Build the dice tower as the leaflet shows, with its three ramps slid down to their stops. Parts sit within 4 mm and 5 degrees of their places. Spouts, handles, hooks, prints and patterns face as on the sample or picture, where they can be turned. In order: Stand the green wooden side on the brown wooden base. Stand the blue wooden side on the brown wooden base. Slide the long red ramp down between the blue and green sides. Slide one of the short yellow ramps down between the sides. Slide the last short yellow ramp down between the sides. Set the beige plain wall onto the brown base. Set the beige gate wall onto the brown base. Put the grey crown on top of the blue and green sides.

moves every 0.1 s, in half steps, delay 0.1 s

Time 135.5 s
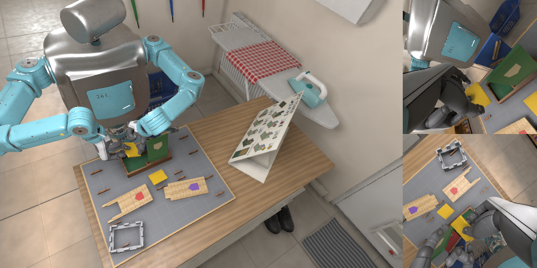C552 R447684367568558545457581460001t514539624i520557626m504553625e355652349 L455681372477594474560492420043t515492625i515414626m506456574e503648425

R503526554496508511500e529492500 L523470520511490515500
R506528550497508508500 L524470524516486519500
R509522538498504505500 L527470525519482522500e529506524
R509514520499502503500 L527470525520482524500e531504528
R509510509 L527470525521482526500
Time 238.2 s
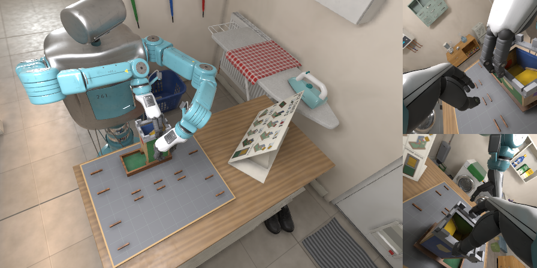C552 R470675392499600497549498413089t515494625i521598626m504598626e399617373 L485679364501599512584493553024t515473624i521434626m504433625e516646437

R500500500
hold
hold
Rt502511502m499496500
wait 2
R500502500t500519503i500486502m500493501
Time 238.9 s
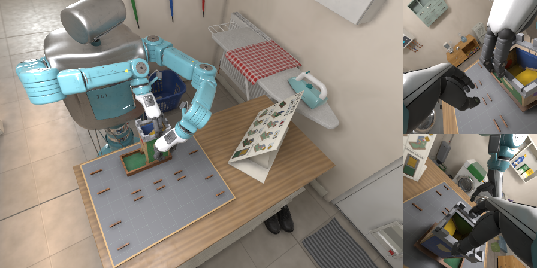C552 R470675392499600497549498413089t516494625i521598626m503598626e398617373 L485679364501599512584493554024t515473624i521434626m504433625e516646437

R500504500500502500500t500528502i500480501m500490500e503516492
R500506500t500529502i500480502e507522492
R500508500e504522489
R501510502t500528502
R500514500
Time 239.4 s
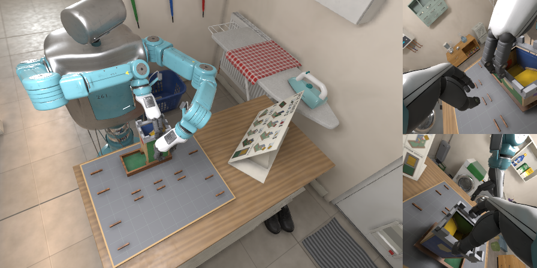C552 R470676392499600497548498412087t516496625i521598626m503598626e399620372 L485679364501599512584493554024t515473624i521434626m504433625e516646437

R500516500
R500516500
R500514500
R500514500
hold
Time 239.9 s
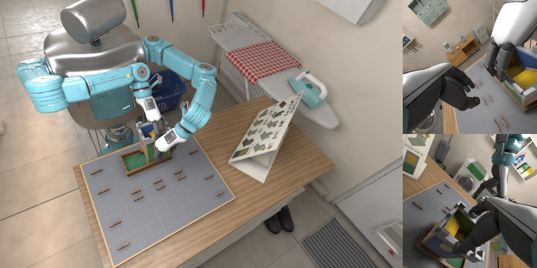C552 R470679392499600497548498412087t516496625i521598626m503598626e400622371 L484679364501599512584493554024t515473624i521434626m504433625e516646437

R500514500501500502500
R500510500
R500508500
R500506500t500527502i499479502m501489501
R500504500
R500502500
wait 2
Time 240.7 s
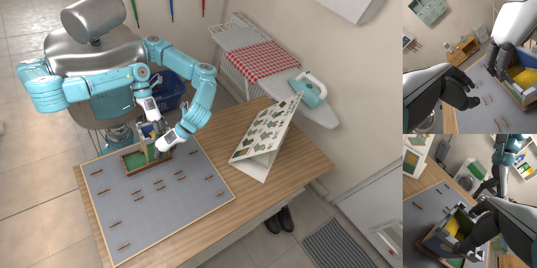C552 R470679392499600497548498412087t515496625i521598626m504598626e400622371 L485679364501599512584493554024t515473624i521434626m504433625e516646437

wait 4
Rt500513502i500490502m500494500
Rt500499500i500499500m500499500
Ri500501500m500501500
Rt500499500i500501500m500502500
R498504501t501500500m500502500
Rt500499500i500501500m500503500
Rt500497499i500503499m500505500
Rt500496499i500504499
Rt500496499i500505499
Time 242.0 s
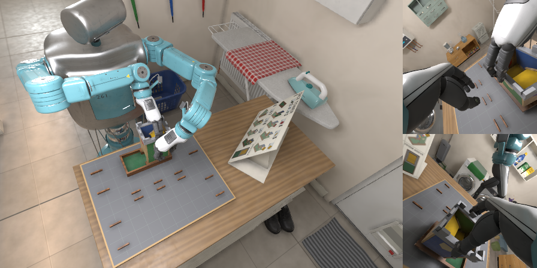C552 R470680392499600497548498412096t515491624i521603625m504603626e400622371 L485679364501599512584493554024t515473624i521434626m504433625e516646437

Rt500498499i500503499m500502499
Ri499500500
Ri500499500
hold
hold
R500500500i500502499
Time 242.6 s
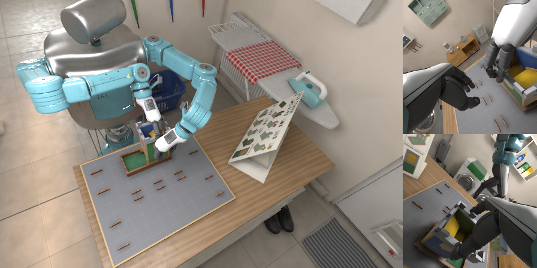C552 R470680392499600497548498412096t515488623i521604625m504606625e400623371 L485679364501599512584493554024t515473624i521434626m504433625e516646437

Ri500503499
hold
Ri500503499
hold
Ri500501500
Ri500499500
hold
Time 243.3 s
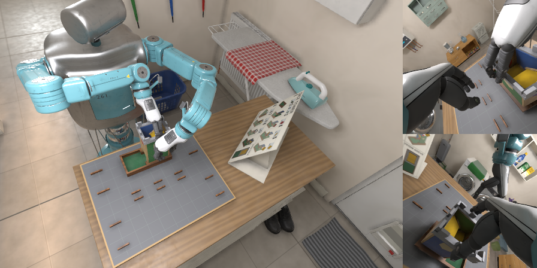C552 R470680392498600497548498412096t515488623i521607624m504606625e400623371 L485679364501599512584493554024t515473624i521434626m504433625e516646437

hold
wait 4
R500498500
R500490500
R500480500
R499466503
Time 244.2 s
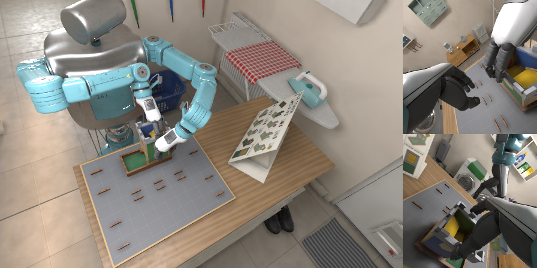C552 R470679392499600497548498412096t515488623i521605624m504606625e400622371 L485679364501599512584493554024t515473624i521434626m504433625e516646437

R495456504
R490446511e487468510
R482438517e480450518
R478436524e476442524
R475438527e476452520
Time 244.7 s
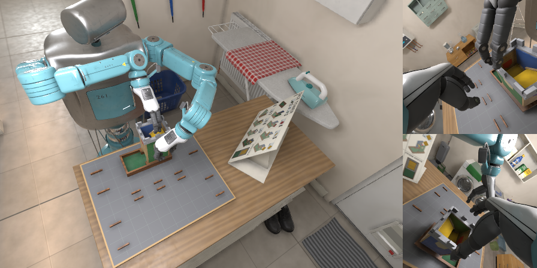C552 R467666394499600497548498412096t515488623i521605624m504606625e397615374 L485679364501599512584493554024t515473624i521434626m504433625e516646437

R478450524e484470514
R485466516e489480510
R493482508
R496492502
hold
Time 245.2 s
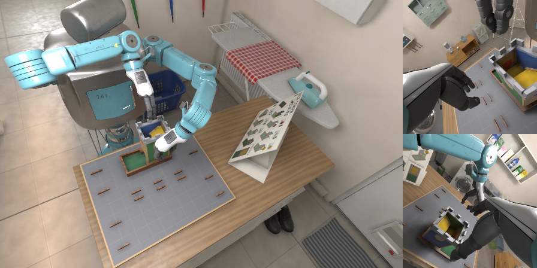C552 R463655399499600497548498412096t515488623i521605624m504606625e393606377 L485679364501599512584493554024t515473624i521434626m504433625e516646437

R500500500
hold
hold
hold
hold
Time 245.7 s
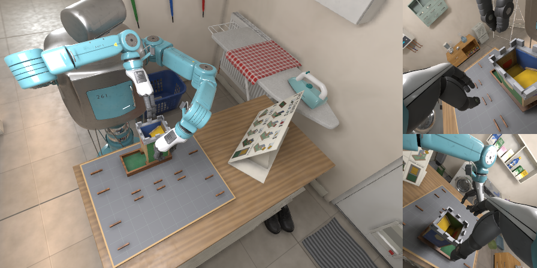C552 R463655399499600497548498412096t515488623i521605624m504606625e393606377 L485679364501599512584493554024t515473624i521434626m504433625e516646437

hold
hold
hold
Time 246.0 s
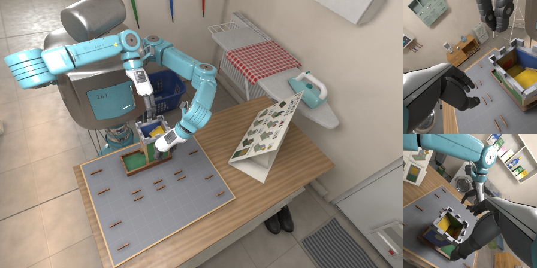C552 R463655399499600497548498412096t515488623i521605624m504606625e393606377 L485679364501599512584493554024t515473624i521434626m504433625e516646437

hold
hold
hold
hold
hold
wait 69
done
